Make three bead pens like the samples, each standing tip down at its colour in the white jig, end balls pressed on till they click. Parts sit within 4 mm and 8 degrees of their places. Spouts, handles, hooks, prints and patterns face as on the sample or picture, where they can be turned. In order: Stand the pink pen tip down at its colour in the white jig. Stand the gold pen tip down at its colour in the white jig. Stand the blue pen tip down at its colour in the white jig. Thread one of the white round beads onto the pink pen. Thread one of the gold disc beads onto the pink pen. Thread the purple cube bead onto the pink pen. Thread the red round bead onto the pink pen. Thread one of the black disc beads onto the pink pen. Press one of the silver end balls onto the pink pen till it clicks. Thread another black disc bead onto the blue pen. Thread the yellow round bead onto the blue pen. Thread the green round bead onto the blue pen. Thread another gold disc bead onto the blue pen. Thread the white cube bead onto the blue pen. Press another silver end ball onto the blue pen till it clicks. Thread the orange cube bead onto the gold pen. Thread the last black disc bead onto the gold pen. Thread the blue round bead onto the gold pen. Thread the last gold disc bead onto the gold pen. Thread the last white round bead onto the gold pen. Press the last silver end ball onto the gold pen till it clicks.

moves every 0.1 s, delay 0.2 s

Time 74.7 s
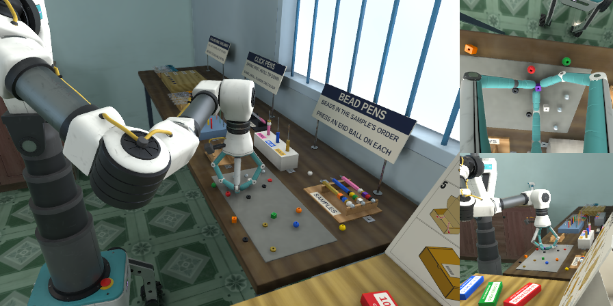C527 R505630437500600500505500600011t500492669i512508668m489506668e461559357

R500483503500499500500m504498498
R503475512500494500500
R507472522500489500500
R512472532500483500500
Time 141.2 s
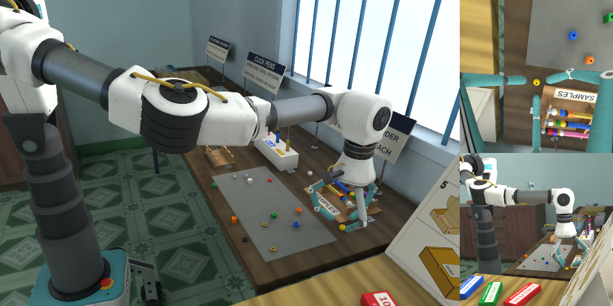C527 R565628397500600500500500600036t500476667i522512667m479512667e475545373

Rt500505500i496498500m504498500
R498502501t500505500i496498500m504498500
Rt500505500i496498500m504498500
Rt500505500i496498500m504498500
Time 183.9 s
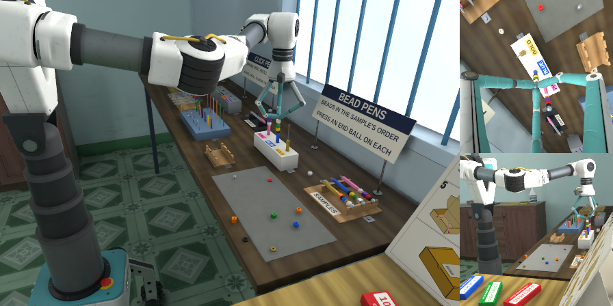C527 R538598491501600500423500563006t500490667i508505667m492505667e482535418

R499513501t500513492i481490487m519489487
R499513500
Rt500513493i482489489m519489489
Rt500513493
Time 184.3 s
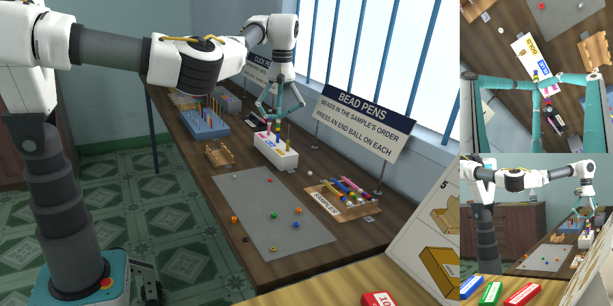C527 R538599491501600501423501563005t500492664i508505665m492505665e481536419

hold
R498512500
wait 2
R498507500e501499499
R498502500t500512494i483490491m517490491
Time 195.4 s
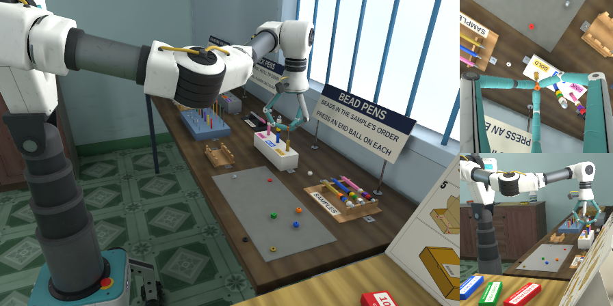C527 R545604476500600500462500592009t500491667i511506667m490506667e482539409

R499511501
Ri494500497
hold
hold
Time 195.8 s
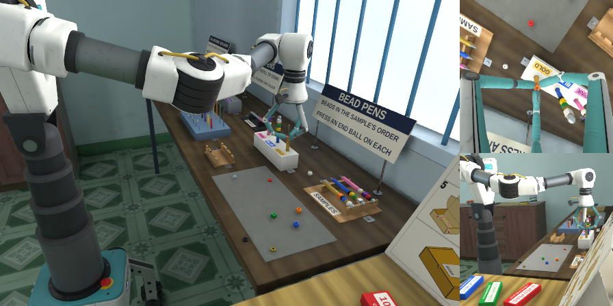C527 R545610476500600500462500592009t500491667i511506667m489506667e481542409

Rt500501500i496499498m504499498
R499500501t500500501i499500499m502500499
Rt500499500i501500500m499500500
Rt500498499i501501500m499501500
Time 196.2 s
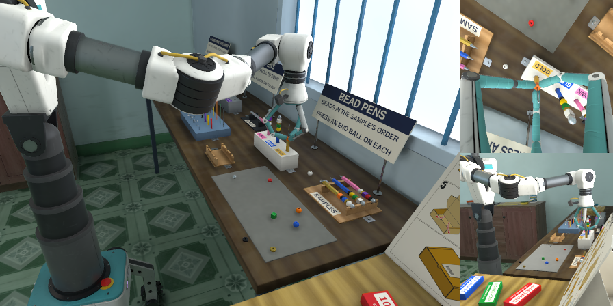C527 R545610476500600500462500592010t500491667i511506667m489506667e481542409

Rt500498499i502501500m498501500
R498498500t500497500i502502500m498502500
R498491500t500493500i505503500m495503500
R498481500t500488500i509505500m491505500
R499465500t500486500i511506500m489506500
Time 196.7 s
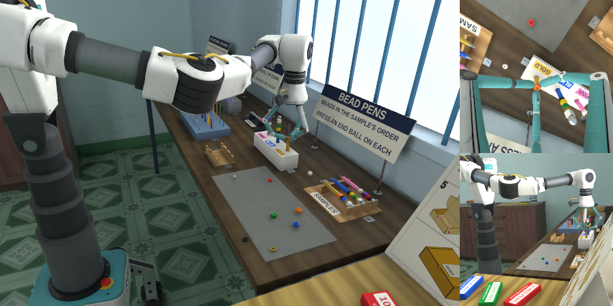C527 R545610476500600500462500592016t500487667i513508667m487508667e481542409

R498453499i507504500m493504500
R495447493500498500500
R491450483500497500500
R485466466499494500500e504485458
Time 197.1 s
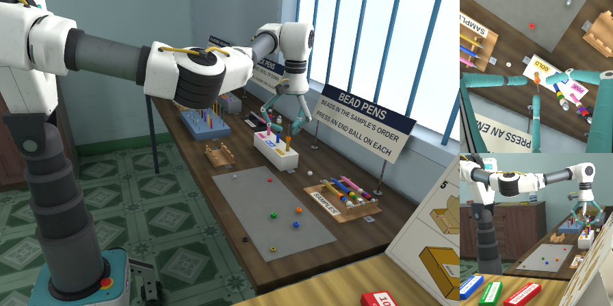C527 R545601476500600500462500592042t500473667i524514667m476514667e482538408

R480482451499493500500e500490439
R475494441499491500500e496493430
R473499439500490501500e491491427
R472503439500490501500e487492431
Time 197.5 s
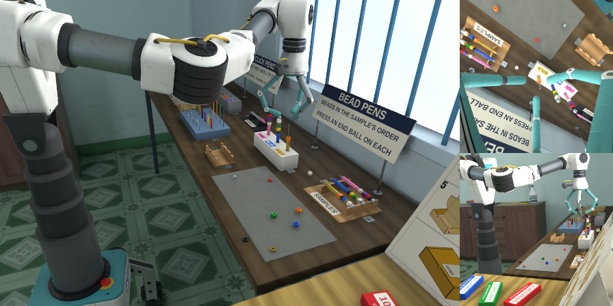C527 R541588466501600500456501590044t500472667i524514667m476514667e483533395

R473506440499490501500
R474514442499490501500
R475521444499490500500
R476529446499491500500
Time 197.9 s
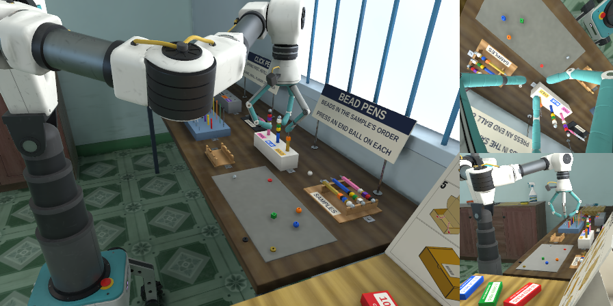C527 R532588444501600500446501584044t500472667i524514667m476514667e479531370

R477533448500491500500
R478535449500491501500
R478536449500491501500
R478535449499491500500
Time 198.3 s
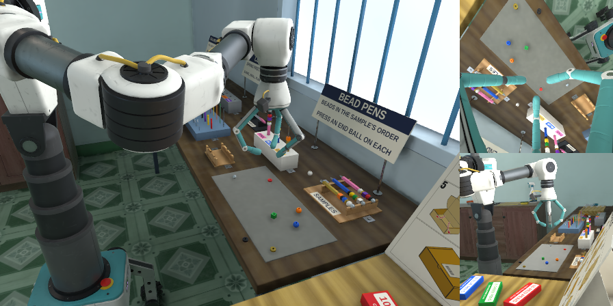C527 R523598425502600499437502577044t500472667i524514667m476514667e469534351

R477535449499491500500
R478535451499492500500
R479534453499492500500
R483530462500494500500
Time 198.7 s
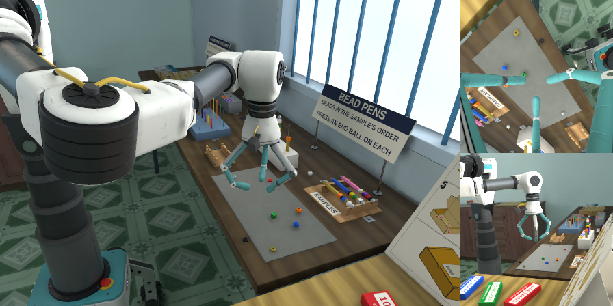C527 R515612404501600499427502569044t500472667i524514667m476514667e453536333

R487524471500496500500
R491517482
R494512489
R496508494
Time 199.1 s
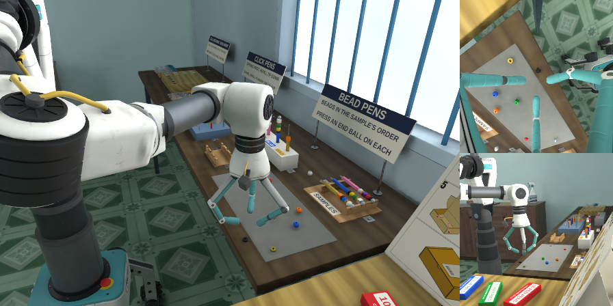C527 R509623391501600499423502564044t500472667i524514667m476514667e445536326

R498505496
hold
hold
hold
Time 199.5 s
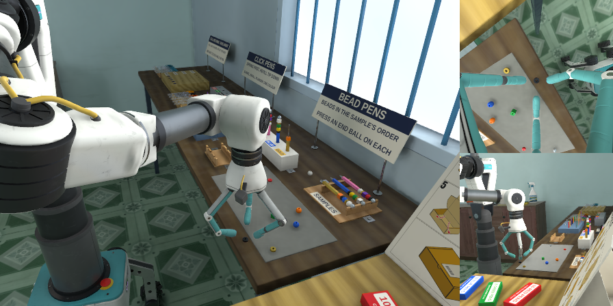C527 R508626389501600499423502564044t500472667i524514667m476514667e444536325

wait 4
R498504501t500504500i496498500m504498500
R498510501
R498513501t500504500i496498500m504498500
R499511500t500504500i496497500m504498500
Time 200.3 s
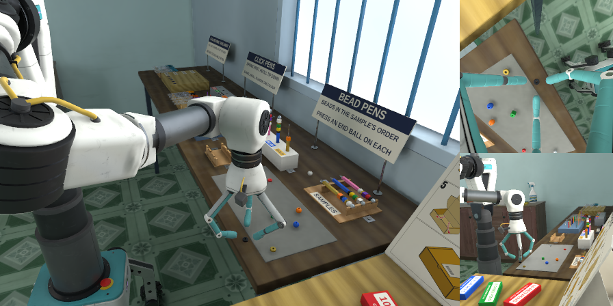C527 R508627389501600499423502564039t500474667i522513667m478513667e444536325

R499507501t500504500i496497500m504497500
Rt500504500i496498500m504497500
R499500501t500504501i496498501m504498501
Rt500504501i496498500m504498500
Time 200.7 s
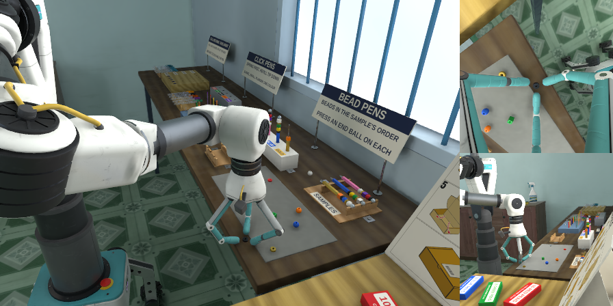C527 R508631389501600499423502564027t500480667i517510667m483510667e444538326

Rt500504501i496497500m504498500
Rt500505500i496497500m504498500
Rt500505500i496498500m504498500
Rt500505500i496498500m504498501
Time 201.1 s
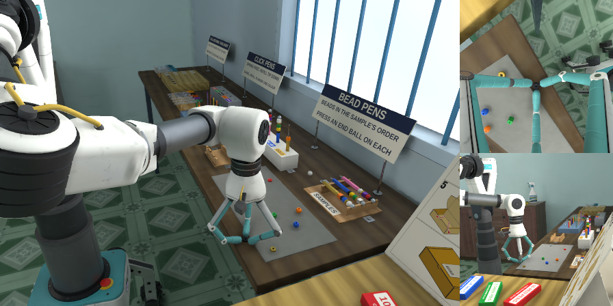C527 R508631389501600499423502564014t500486668i511506667m489507667e444538326

Rt500505500i496498500m504498501
Rt500502499i497499499m502499499
Rt500503497i495497497m504497497
R499499500
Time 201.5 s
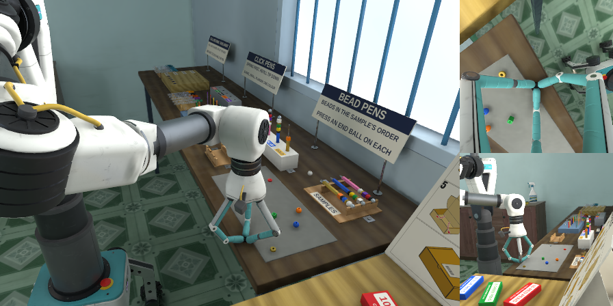C527 R508631389501600499423502564007t500491668i509505668m491505668e444538326

R499491501
R501483505t500503498m505497497
R506474517t500504498i495497497
R511470532i494497496m506497496
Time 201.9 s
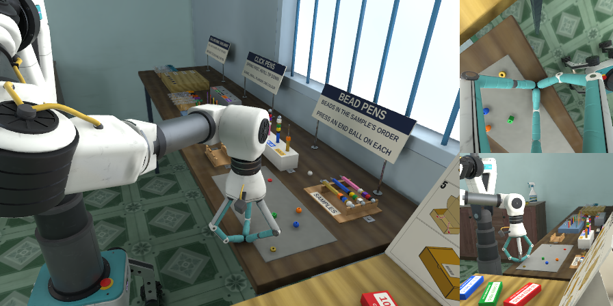C527 R508630389501600499423502564006t500491666i508505667m491505667e444538326

R517469546t500505497i493496495m507496495
R521470554
R522472558t500506496i492495495m508495495
R522473560t500507496i491495494m509495494
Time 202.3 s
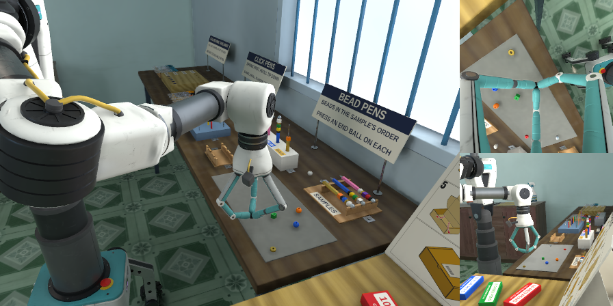C527 R513620400501600499423502564006t500491666i508505667m491505667e449538331

R522473560
R522473559t500508495i490494493m511494493
R522473559501500500500
R522473559t500509494i488493492m512493492e530492551
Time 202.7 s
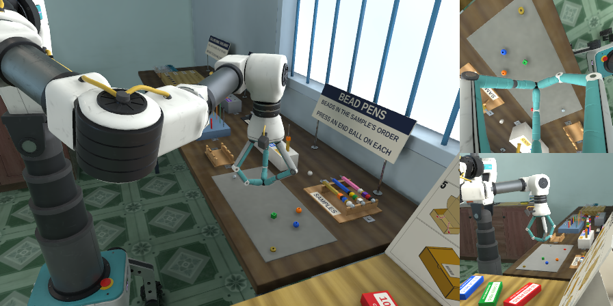C527 R522610423501600499423501564006t500491666i508505667m491505667e466540350

R521472559
R521472559t500510494i487492491m513492491
R522473559
R522473559t500512493i485492490m515491490
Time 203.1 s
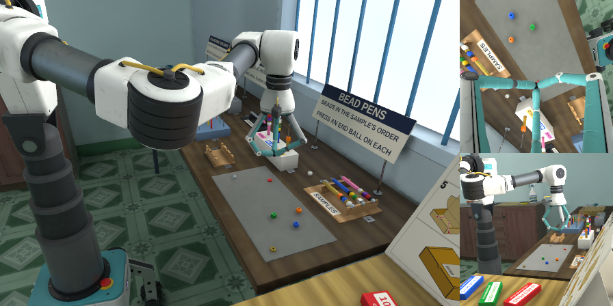C527 R530601443500600500423501564006t500491666i508505667m491505667e477537369

R521474558
R520476556
R517482548
R514489539
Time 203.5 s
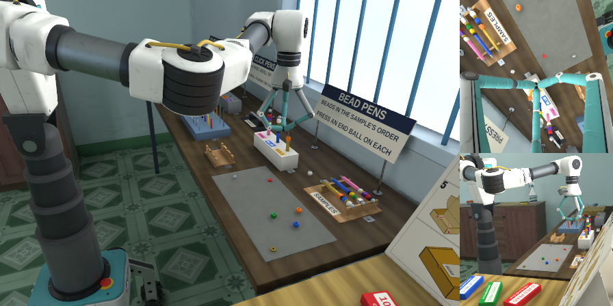C527 R538593461500600500423500564006t500491666i508505667m491505667e482534385

R509495527
R506497518
R503498511501500500500
R502499507
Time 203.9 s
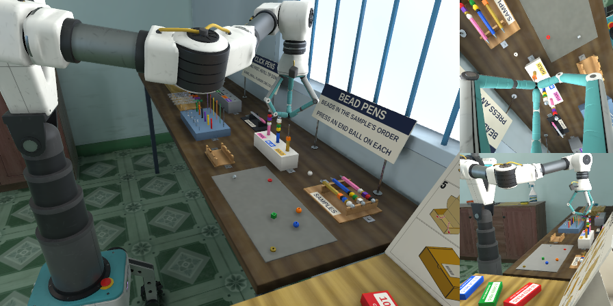C527 R543590474500600500423501564006t500491666i508505667m491505667e484529404

R501499505
hold
hold
hold
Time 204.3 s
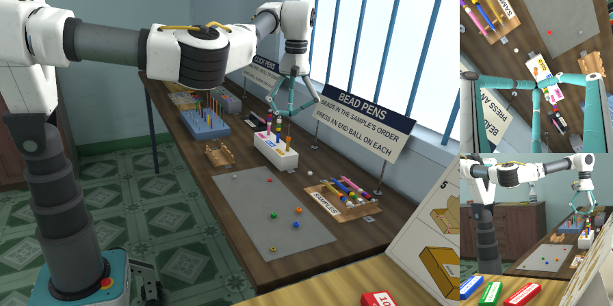C527 R544590476500600500423500564006t500491666i508505667m491505667e484529407

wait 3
Ri484491489m516491489
hold
hold
R498504501
R497510501
R497515501
R498517501
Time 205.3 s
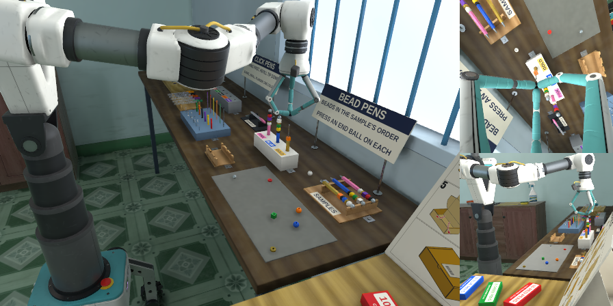C527 R544590476500600501423500564006t500491666i508505667m491505667e484529406

R499516501
R499513501
R499508500
hold
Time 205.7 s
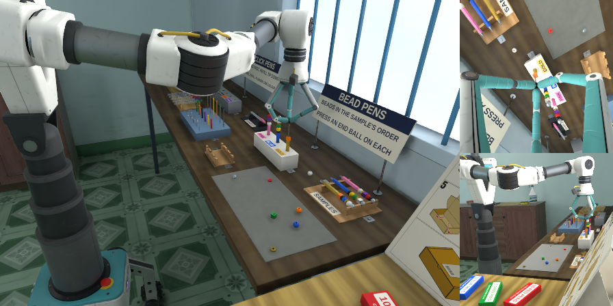C527 R544596476500600500423500564006t500491666i508505667m491505667e484532407

hold
hold
R498503501
R498507501
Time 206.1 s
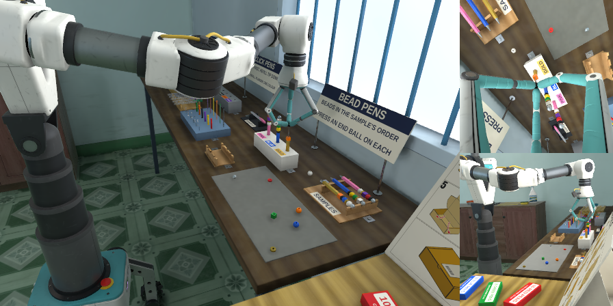C527 R544598476500600501423500564006t500491666i508505667m491505667e483533406

R499514500e500503503
R499517500
R499517500
R499514500
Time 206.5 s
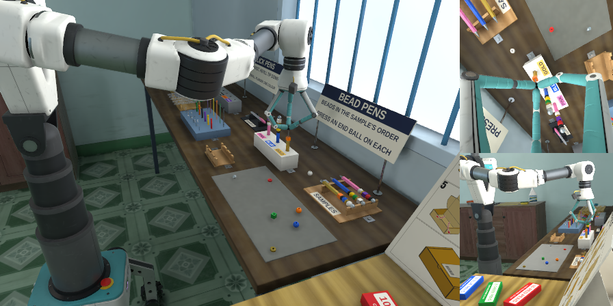C527 R544602476500600500423500564006t500491666i508505667m491505667e483534407

hold
R499503501
hold
hold
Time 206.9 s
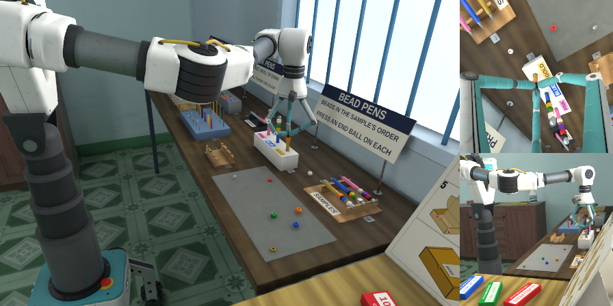C527 R544607476500600500423500564006t500491666i508505667m491505667e483536407

hold
R498499500t500509495i488493492m513493492
R498500500t500503499i496497498m505497498
Rt500499500i500500501m500500501
Rt500499500i501501500m499501500
Rt500498500i502501500m498501500
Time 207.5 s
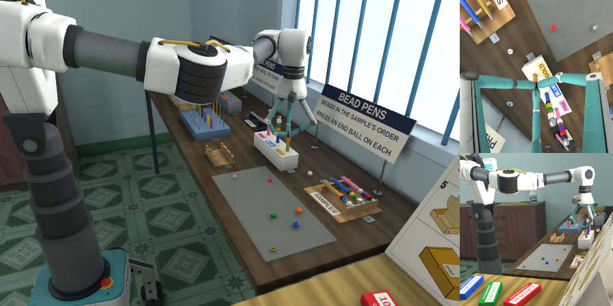C527 R544607476500600501423500564006t500491666i508505667m491505667e483536407

R499497501t500497500i503502500m497502500
R499490501t500493500i506504500m494503500
R499481501t500488501i510506500m490506500
R498465501t500486501i512507500m488507500
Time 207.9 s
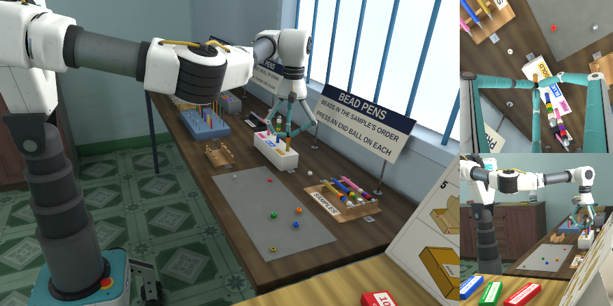C527 R544607476500600500423500564013t500488666i511506667m489507667e483536407

R498454498
R498453485499498500500
R497463469499497500500
R496486454500496500500
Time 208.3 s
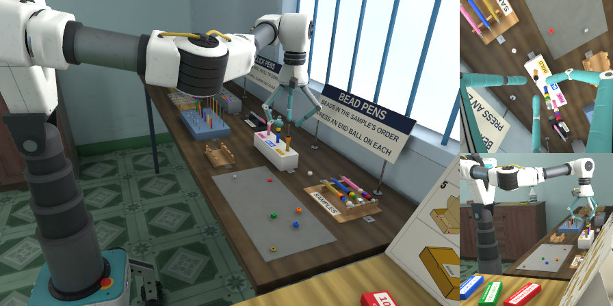C527 R544593475500600500423500563043t500472667i524514667m476514667e484530405

R495506444500496500500e496507447
R494522440500495501500e492512445
R495528440500495501500
R494531441500495501500
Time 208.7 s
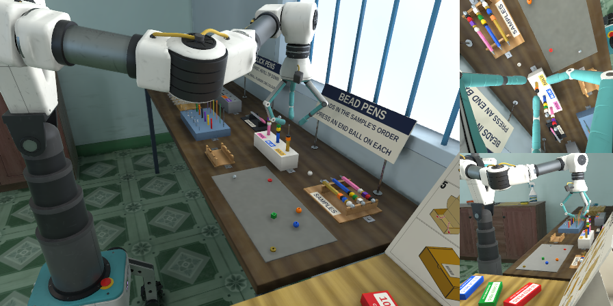C527 R543592457501600500419501559043t500472667i524514667m476514667e483531387

R495530442500495500500
R495530442500495500500
R495530441500495500500
R495530441499495500500
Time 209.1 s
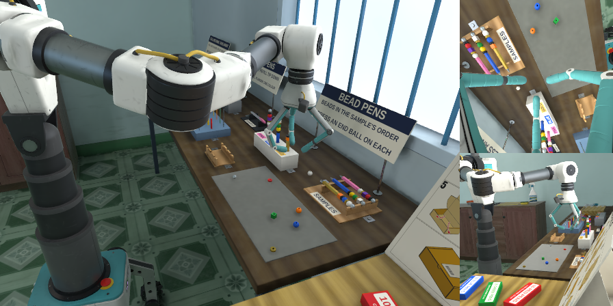C527 R541602439500600501416500555043t500472667i524514667m476514667e479535373

R495530441499495500500
R494530443499495500500
R495529445500496500500e480503466
R496526455500497500500
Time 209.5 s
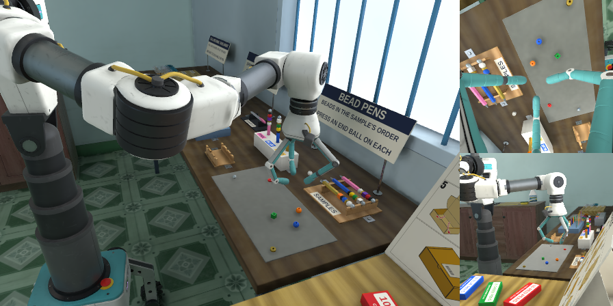C527 R539615415500600500413500549043t500472667i524514667m476514667e469540355

R497522466500498500500
R497517479
R498512487
R498508493
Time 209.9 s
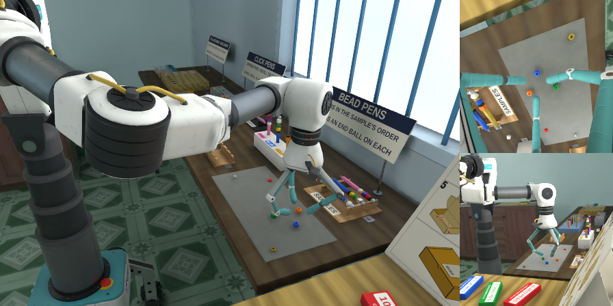C527 R538622403500600500411500546043t500472667i524514667m476514667e465540348

R499504496
hold
hold
hold
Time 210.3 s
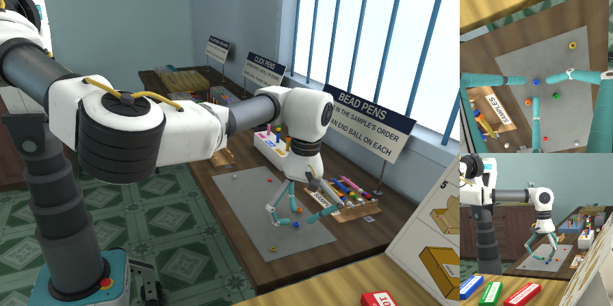C527 R538626400500600500411500546043t500472667i524514667m476514667e463541347

hold
hold
R499499501
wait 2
R499505501t500505500i496497500m504498500
R499510501
R499513501t500505500i496497500m504498500
R499511501t500505500i496498500m504497500
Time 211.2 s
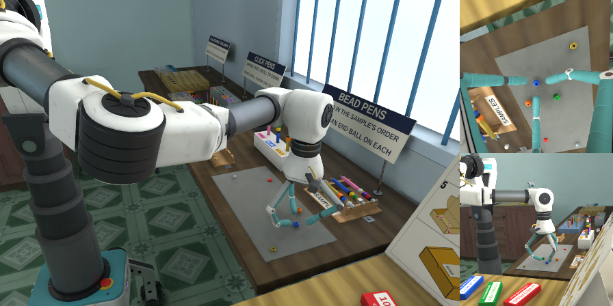C527 R538627399500600500411500546037t500476667i522512667m478513667e463542347

Ri496498500m504497500
R499502501t500504500i496498500m504498500
Rt500504500i496498500m504498500
Rt500504500i496498500m504498500
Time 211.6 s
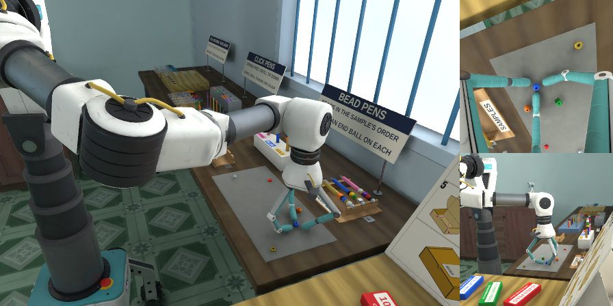C527 R538631400500600500411500546025t500481667i517509667m483510667e463543348

Rt500504500i496498500m504498500
Rt500504501i496498500m504498500
Rt500504501i496498500m504498500
R498498500t500504501i496497500m504497500
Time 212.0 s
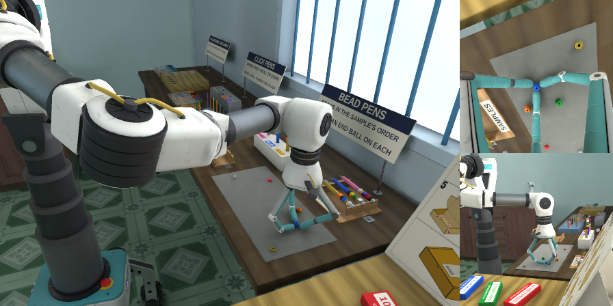C527 R538631400500600500411500546013t500488667i511507667m489507667e463543348

R498492501t500501499i498499499m502499499
R498484504t500503497i495497496m504497496
R500474516500501500500t500504496i494497495m506496495
R501468530500502500500
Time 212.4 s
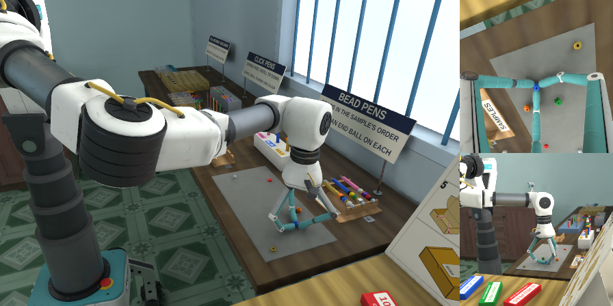C527 R538630400500600500411500546011t500489667i510506668m490506668e463543347

R502467545500503500500i495497498m505497498
R503468553500504500500
R502470558500505500500
R503470559500505500500e522492539
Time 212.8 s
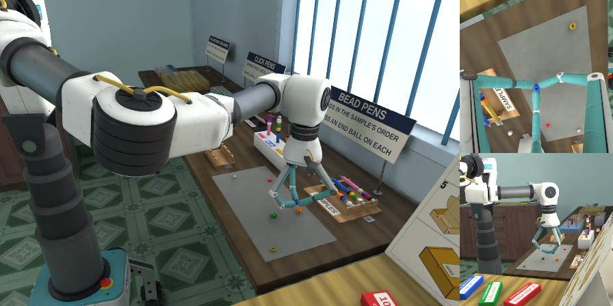C527 R539620410500600500413500549009t500489666i509506667m490506667e466541351

R502470560500505500500
R503469560500505500500
R502470560500505500500
R502470559500505500500
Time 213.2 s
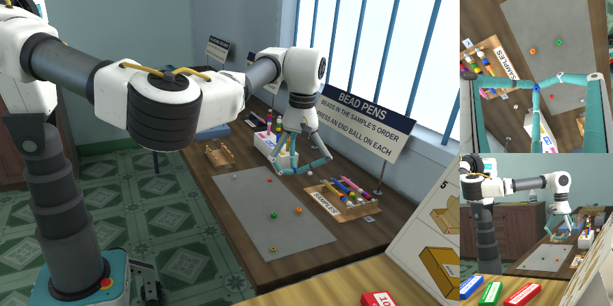C527 R541610431500600500416500554009t500489666i509506667m490506667e474539364

R502470559500505499500
R502471559500505499500
R503472558500505499500
R503476555500505500500
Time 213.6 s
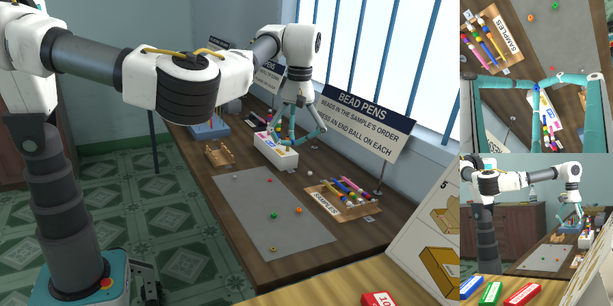C527 R542600451500600500419500559009t500489666i509506667m490506667e480536381

R502482547
R500489537
R500494526500501499500
R500497517
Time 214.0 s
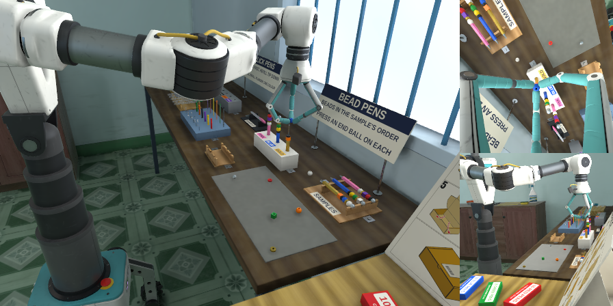C527 R544592470500600500422500563009t500489666i509506667m490506667e484531399

R500498511
R499499507
R499499505
hold
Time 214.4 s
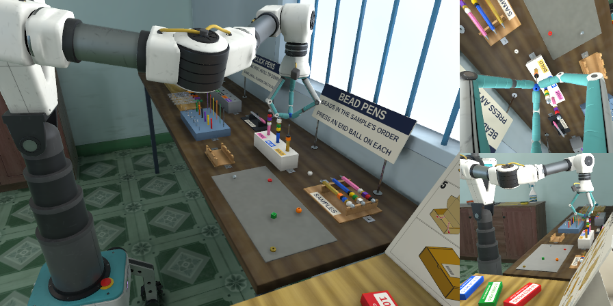C527 R544592476500600500423500564009t500489666i509506667m490506667e484530406

hold
R498499500t500503499i495496497m506498497
Re501497500
hold
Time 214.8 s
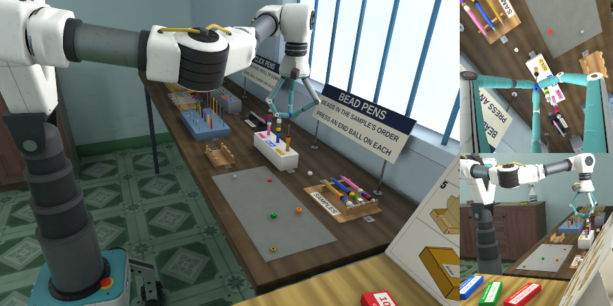C527 R545592476500600500423500563009t500489666i509505667m490506667e484530407

hold
hold
hold
R499504500
R499508500
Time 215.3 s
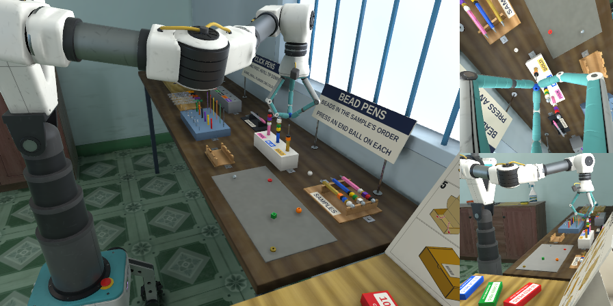C527 R544592476500600500423500563009t500489667i510505667m490506667e484529406

R499513500
R499514500
R498514501i494498496m504497497
R498514501
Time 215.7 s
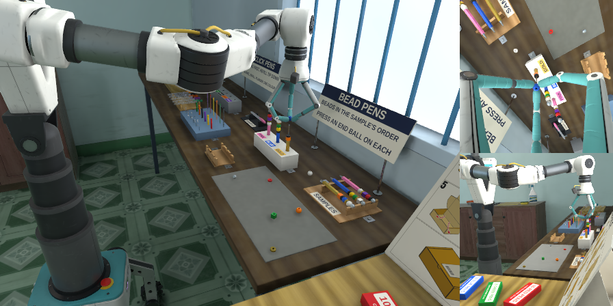C527 R545595476500600500423500563009t500489667i510505667m490506667e484530406

R498517501
R499519500
R499518500
R499514500
